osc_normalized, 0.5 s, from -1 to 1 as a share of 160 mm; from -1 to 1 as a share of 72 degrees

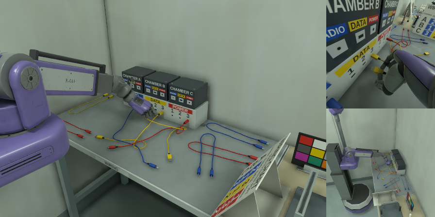R 662 171 796, 41 19 -89, 27 -96 -8, 0, tips 17 35 104, 19 60 104, 7 33 70, -8 29 65, -17 31 57. Base. Camera -95 -701 1423, 62 63 -46, 70 -71 -2

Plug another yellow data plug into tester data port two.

[0.076, 0.008, -0.029, 0.000, 0.000, -0.090, 1.00, -0.001, -0.028, 0.017, -0.007, 0.029, 0.018, 0.000, 0.000, 0.007, 0.000, 0.000, 0.000, 0.000, 0.005, -0.007, 0.000, 0.000, 0.000]
